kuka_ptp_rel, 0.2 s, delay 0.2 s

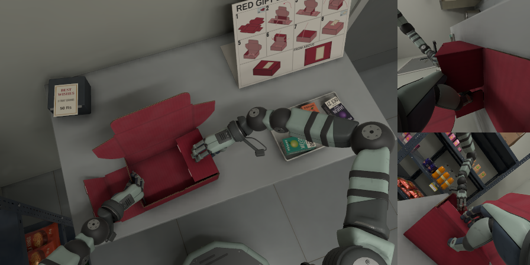R joints 89 50 62 92 6 -40 -114, 481 -101 80, 1 48 -88, 5 88 48, 48, tips 13 10 105, 17 69 106, 4 71 105, -10 67 102. L joints 98 47 32 107 -26 1 -155, 513 127 44, 74 -20 -64, 14 98 -14, 0, tips 12 -32 104, 17 -41 105, 5 -43 104, -11 -44 103. Torso joints 783. Base. Camera 239 54 1038, 31 -17 -93, -44 -90 2

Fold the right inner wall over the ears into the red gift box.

R: PTP_REL {A1 2.30, A2 -1.84, A3 -1.73, A4 0.54, A5 3.12, A6 2.85, A7 0.05}
R: GRIP(25.1)
R: SET_thumb({thumb_x -0.2, thumb_y 1.5, thumb_z -1.0})
R: SET_index({index_x 0.0, index_y -2.2, index_z -1.0})
R: SET_middle({middle_x 0.0, middle_y -1.9, middle_z 0.0})
R: SET_ring({ring_x 0.0, ring_y -1.0, ring_z 0.0})
L: GRIP(0.1)
